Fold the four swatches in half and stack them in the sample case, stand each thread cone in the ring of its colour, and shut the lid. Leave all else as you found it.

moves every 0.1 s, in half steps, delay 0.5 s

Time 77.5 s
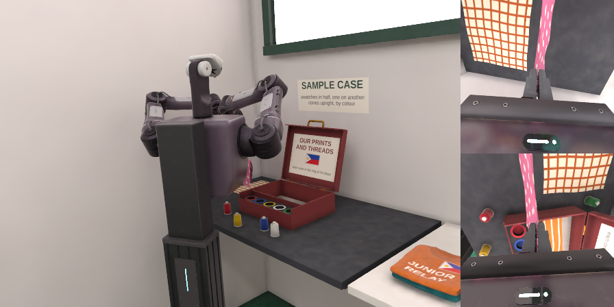C512 R511604704515598511578481559002e542517636 L488604734515598511422518440002e414527688

R572498473505500494500e543496468 L569500473505500494500
R572498470504502495500e543498465 L569498471505500494500
R569500468504500495500e541500464 L569498468505500494500
R567500466504500495500e547508463 L567500466504500495500
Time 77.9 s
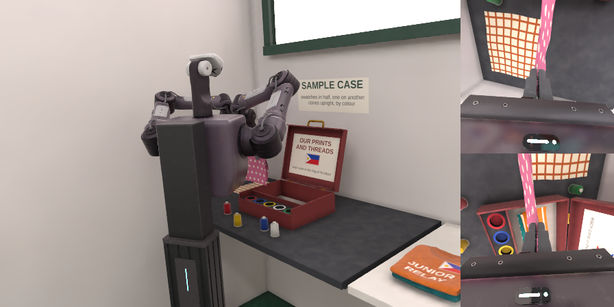C512 R530604701521596516577473559002e555514628 L507604730520597516424526441002e426527689

R566500465503500492500 L566500465504500495500
R564502461503500492500 L563500463505500494500
R561500459504500495500 L561500459505500494500e548502484
R560500456504502495500 L560500456505500494500
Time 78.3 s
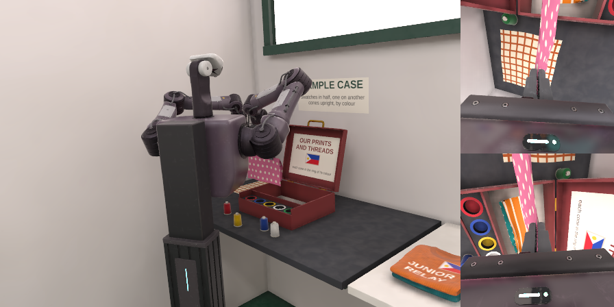C512 R544604696525595519576469557002e563513622 L521604725524595518425530442002e434528688

R560502450505500494500 L558502452505500494500
R559504447503500492500 L558506449505500494500
R553508452503500492500e530512450 L553508452505500494500
R547514460505500494500 L544514461505500494500
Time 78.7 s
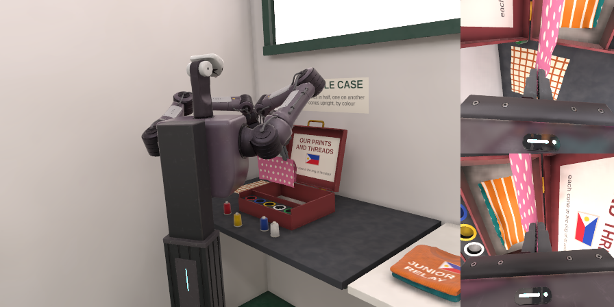C512 R561604687529593522574464557002e575514609 L538604717528593522426536443002e447529685

R534532470505502494500e533536475 L534532470505500494500
R525552479503502492500e532548495 L523552480505500494500
R514558488e525544504 L513560490
R504554495e519542512 L502554497
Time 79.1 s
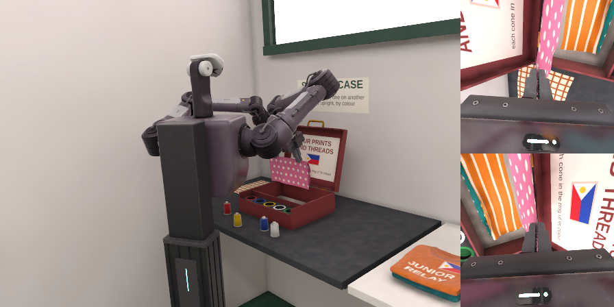C512 R573605678532591525573459555002e582516599 L550605708532592525428540444002e454530682

R497544498e514532511 L496542499501500498500
R497536498e511526509 L494536498
R497526498e507522511 L496526499
R497518498e504514508 L497520498
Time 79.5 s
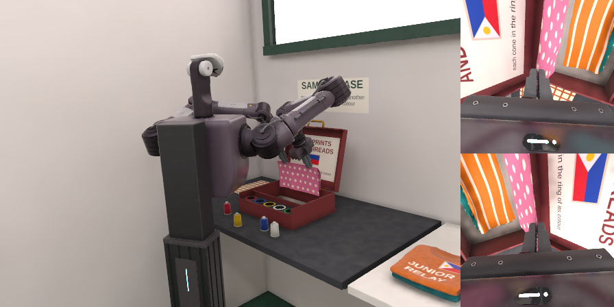C512 R582612671537589528571454554002e589523593 L559612701535589528429545445002e461534680

R498510499e502504504
L496502499
hold
hold
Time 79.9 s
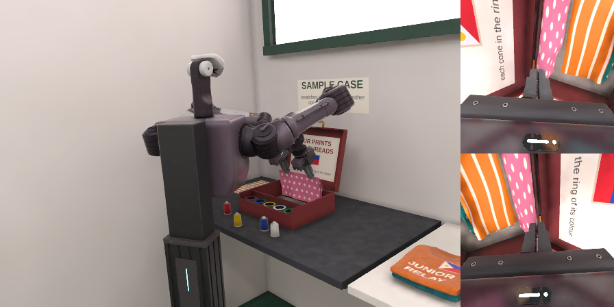C512 R582623671537589528571454553002e592531595 L559623701536589528430546446002e462540681

hold
hold
R496498499
R493498499 L493498502
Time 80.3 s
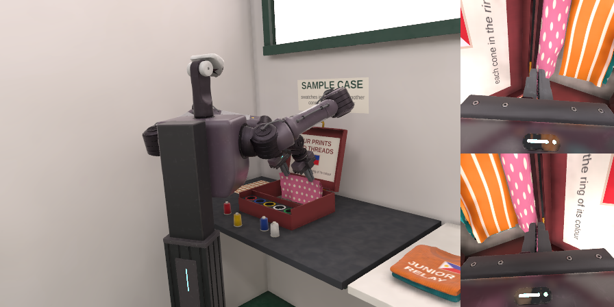C512 R583626671537589528571454553002e592532596 L559626700536589528430546446002e463541681

hold
L494498501
hold
R498498499
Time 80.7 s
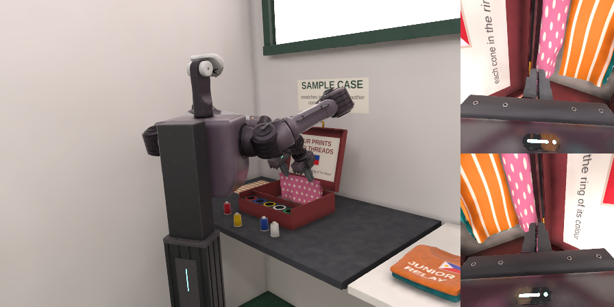C512 R582626671537589528571454553002e592532596 L559626700536589528430546446002e463541681

hold
hold
R497500498501498498500 L497502498501500498500
R495504496502498497500e507516498 L497506495502502497500
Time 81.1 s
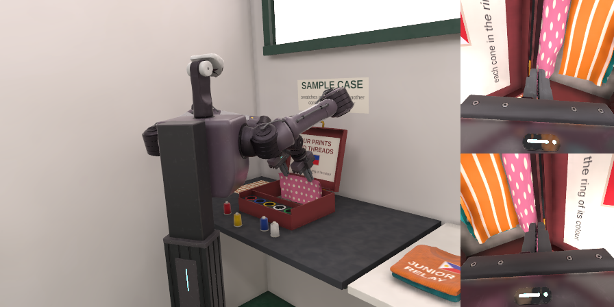C512 R582626671537589528571454553002e592532596 L559626701536589528430546446002e462541682

R492510494e510524500 L493510492502502497500
R489512491501500498500e506520505 L489512491
R483516489 L483516489500500497500
R478518485501500498500 L478518485
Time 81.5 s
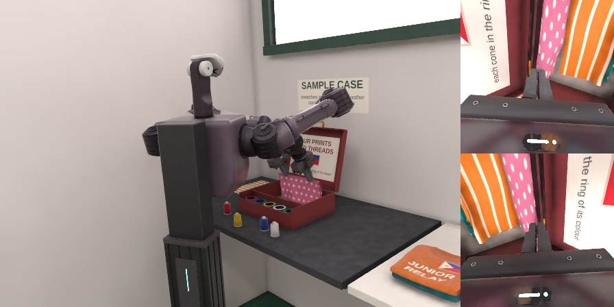C512 R582626671537588528570453554002e592532596 L559626701537589529430546446002e462541682

R475516483 L475518483501500498500
R475516480 L475516480
R476518481 L476516481
R478518483 L476518481
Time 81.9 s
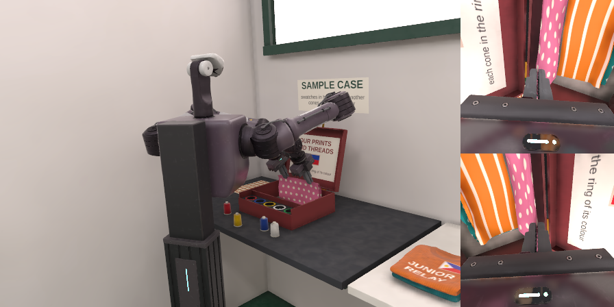C512 R580629669538588529569452553002e594536597 L557629699538588529430548447002e460543683

R475518483499500502500 L475520483499500502500
R475518483498500503500 L477520484498500503500
R477520484498500503500 L477520484496500505500
R478522483496500505500 L475522483496500505500
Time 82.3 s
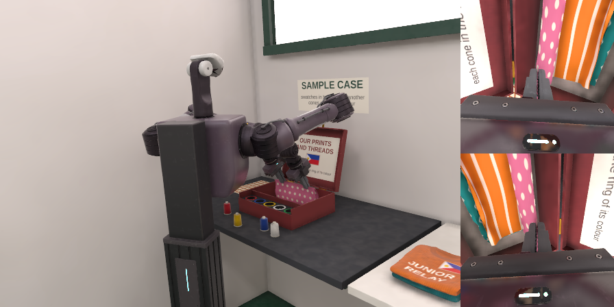C512 R576633666539587530569451553002e593537598 L553633696539587530431549447002e458544685

R478522483495500506500 L476522481495500506500
R475522483494500508500e498506509 L477522484494500508500
R475524483493500509500e499506507 L477524484494500511500
R477524484491500511500 L477524484493500512500
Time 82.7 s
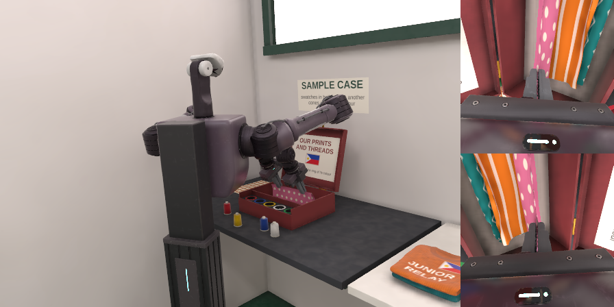C512 R571638663537588529570453554002e593539601 L548638692537588528430547446002e455545687

R478524483489500514500e509522492 L478524483490500513500
R478524483488500516500e513534487 L478526483488500516500
R481522485489500517500 L480522484488500516500
R484518488490500515500 L484516488489500514500
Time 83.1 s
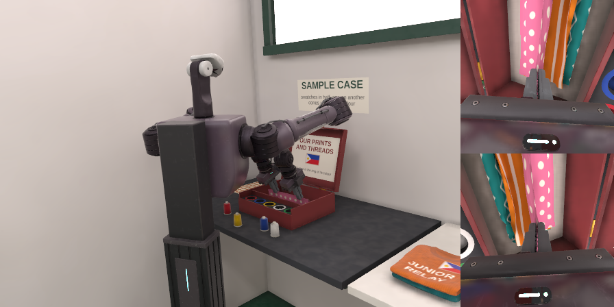C512 R566644659532592524573460556002e593541603 L543644688531592524427540444002e455548687

R486512492491500511500 L485512490490500513500
R489508494493500509500 L488508493493500509500
R492504497 L492504497496500505500
hold
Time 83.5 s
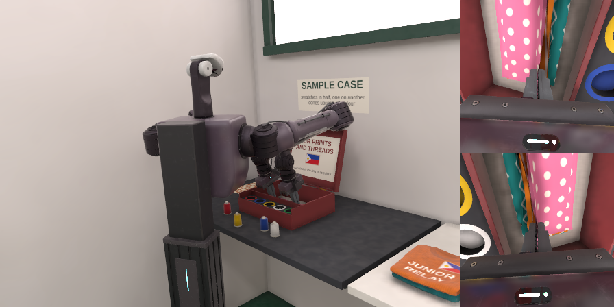C512 R561649655520597516577474559002e595546601 L539649685521596516423526442002e458550686

hold
R497498498498500499524 L498498499500500500524
R497498498497500500500
R495496496494500508500 L495496496495500506500
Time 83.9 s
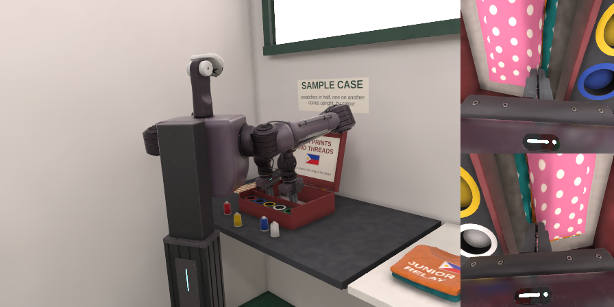C512 R560652654513598511578483560002e595548600 L537652684514598510422517440002e460552685

R492492494489502514500 L492494494489500514500
R491490493486502517500 L492490494486500517500
R492484494488500516500 L492484494486500517500
R494468498493500509500 L494468495
R496450499 L494450498498500503500
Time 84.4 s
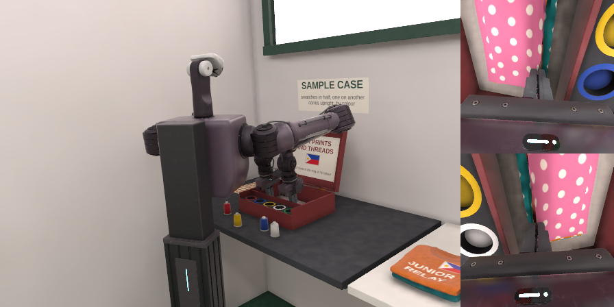C512 R559652654513599510578483560002e595548601 L537652684514599510422517440002e460552685

R495436496 L494436498
R497430498500500500514e497468485 L497430498500500500514
R498434499 L498434499e500450487
R498444499500500500529 L498442499500500500529e502450484
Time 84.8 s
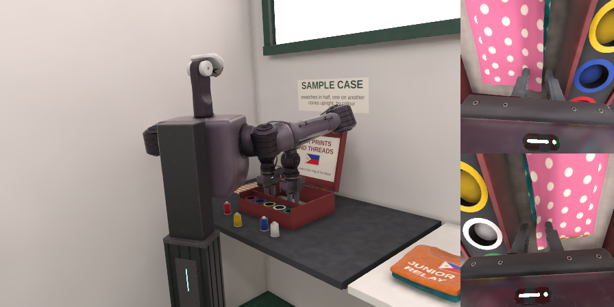C512 R558649653501600500580499560026e596547598 L536649682501600500420501439026e465551681

R497458500e495478496 L497458500e501470488
R497472500 L496474499
R497486500 L496486499
hold
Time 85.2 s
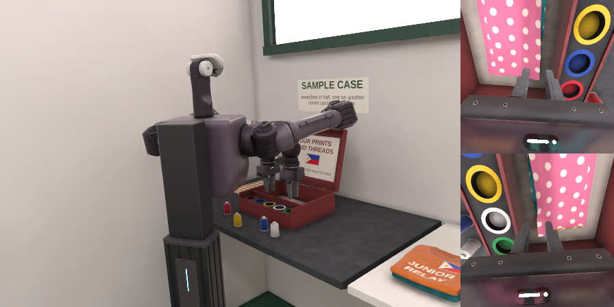C512 R558635653500600500580500560026e596541594 L535635682501600500420500439026e464542681

R498498499
L498498499
hold
hold
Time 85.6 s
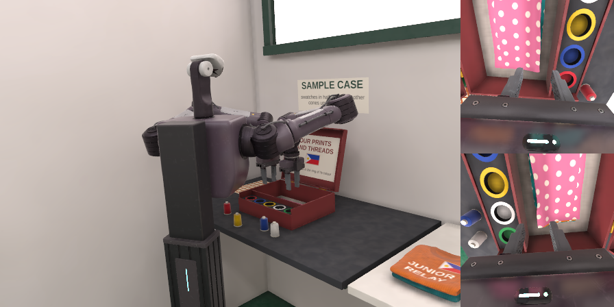C512 R558627653500600500580500560055e595537593 L535627682500600500420500439055e463537679

B501501500
B506504497
B515509490
B526514482
B535519477
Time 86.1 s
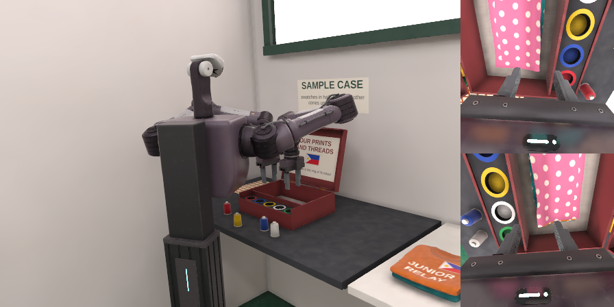C512 R558627653500600500580500560055e595537592 L536627682500600500420500439055e463537679

B540522474
B541523473
B539521474
B534518477
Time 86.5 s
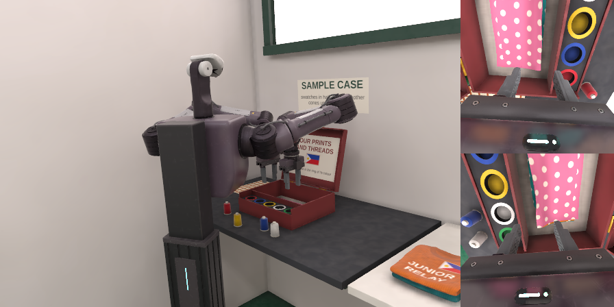C512 R558627654500600501580500559055e595537594 L536627684500600500420500441055e464537683

B526514483
B517509489
hold
hold
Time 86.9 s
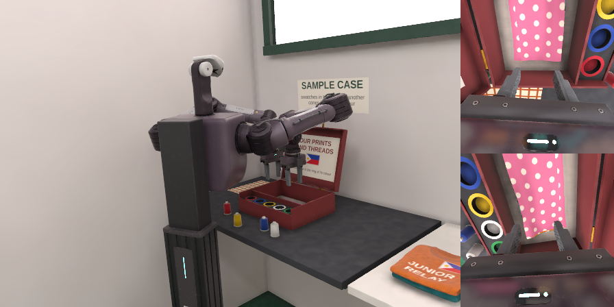C512 R562627667500600500585500553055e594537604 L542627699500600499415500447055e470537702

hold
hold
hold
hold
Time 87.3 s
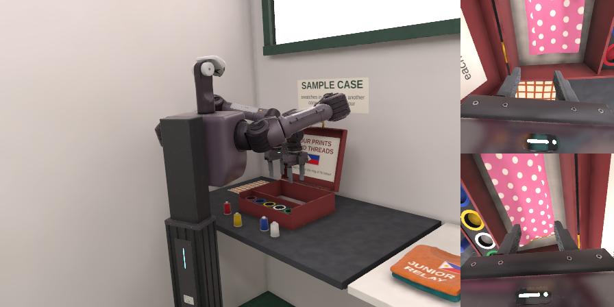C512 R566627676500600500588500548055e594538610 L548627708500600500412500452055e476536715

hold
hold
hold
hold
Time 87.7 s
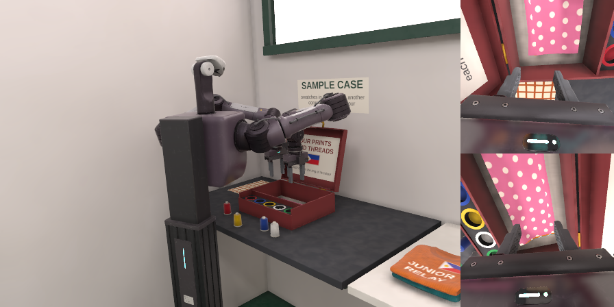C512 R566627674500600500588500548055e594537609 L548627707500600500412500452055e476536715

R491498508500500500492 L491498508500500500492
R485498519 L484500518
R479500529500498500500 L476500527500498500500
R473500537 L471498533
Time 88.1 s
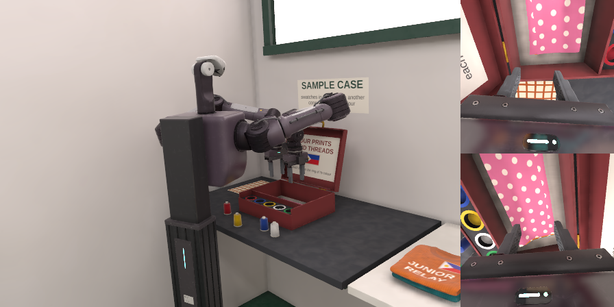C512 R566627675500600500588500548055e594537610 L548627708500600500412500452055e476537715

R467498548500496500500 L467498542500496500500
R463498557 L462498551
R460498563500496500500 L459500559500496500500
R461498569501496498500e467488574 L457498561500496500500
